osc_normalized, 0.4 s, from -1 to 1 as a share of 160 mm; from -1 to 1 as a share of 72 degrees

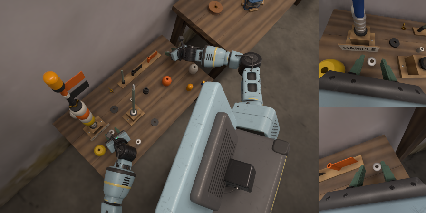R 579 -611 657, 65 -27 -71, -39 -92 -1, 45. L 604 16 655, 65 -28 -71, -40 -92 -1, 47. Base. Camera 406 117 1698, 4 -33 -94, -87 -48 13

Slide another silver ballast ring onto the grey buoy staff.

[0.000, -0.022, 0.000, -0.004, 0.003, -0.006, 0.18, 0.000, 0.000, 0.000, 0.000, 0.000, 0.000, 0.14, 0.000, 0.000, 0.000]
